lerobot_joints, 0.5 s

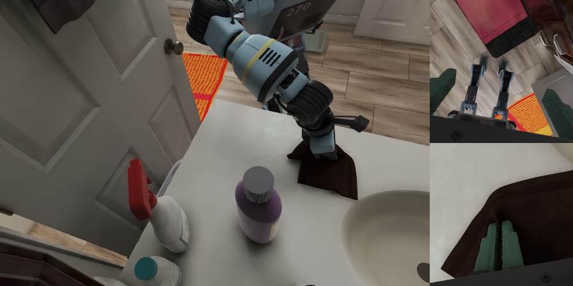R joints -39 138 50 77 129 -51 -38, 645 -278 21, 25 35 -90, 83 -56 1, 5. L joints 149 11 -80 89 121 -105 85, 400 -1 265, 0 0 -100, 0 -100 0, 110. Torso joints 393. Camera 870 -619 620, -55 10 -83, 37 92 -13
{"right_j1.pos": -38.8, "right_j2.pos": 138.4, "right_j3.pos": 50.5, "right_j4.pos": 77.2, "right_j5.pos": 128.7, "right_j6.pos": -50.8, "right_j7.pos": -37.9, "right_grip.pos": 4, "left_j1.pos": 148.7, "left_j2.pos": 11.3, "left_j3.pos": -79.8, "left_j4.pos": 89.2, "left_j5.pos": 121.1, "left_j6.pos": -105.0, "left_j7.pos": 84.9, "left_grip.pos": 100, "t1.pos": 393.3}

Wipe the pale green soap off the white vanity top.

{"right_j1.pos": -44.4, "right_j2.pos": 142.9, "right_j3.pos": 54.2, "right_j4.pos": 63.8, "right_j5.pos": 132.6, "right_j6.pos": -55.6, "right_j7.pos": -45.0, "right_grip.pos": 5, "left_j1.pos": 148.7, "left_j2.pos": 11.3, "left_j3.pos": -79.8, "left_j4.pos": 89.0, "left_j5.pos": 121.0, "left_j6.pos": -105.1, "left_j7.pos": 84.8, "left_grip.pos": 100, "t1.pos": 393.0}
